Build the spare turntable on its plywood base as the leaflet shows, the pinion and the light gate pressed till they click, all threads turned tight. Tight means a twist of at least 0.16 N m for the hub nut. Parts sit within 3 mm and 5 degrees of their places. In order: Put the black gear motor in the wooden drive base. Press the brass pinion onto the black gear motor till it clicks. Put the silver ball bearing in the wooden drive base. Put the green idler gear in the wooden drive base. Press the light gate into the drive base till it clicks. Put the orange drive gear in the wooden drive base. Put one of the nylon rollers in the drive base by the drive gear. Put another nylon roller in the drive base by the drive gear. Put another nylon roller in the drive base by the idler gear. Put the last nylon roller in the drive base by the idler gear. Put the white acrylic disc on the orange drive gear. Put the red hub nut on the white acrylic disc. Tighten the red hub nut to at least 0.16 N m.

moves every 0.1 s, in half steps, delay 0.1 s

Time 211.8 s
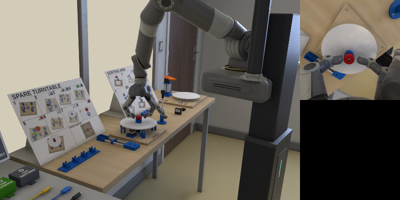C516 R491619593499600499598501519038t500468658i530625657m500529660r470624657e517478530

R500474500
R500468500
R502462498
R502456498
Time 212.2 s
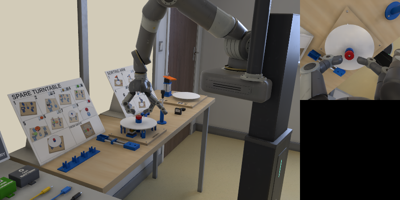C516 R491613593499600499598501519038t500468658i530625657m500529660r470624657e519475529

R510450495
R523442488
R538444481
R546452476
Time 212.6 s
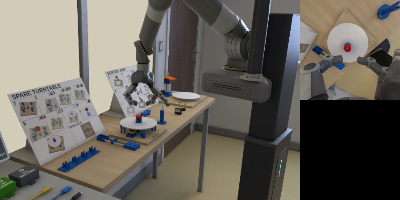C516 R495601591498600499598502519038t500468658i530625657m500529660r470624657e526466527

R546464474
R542474476
R534484483
R523490490
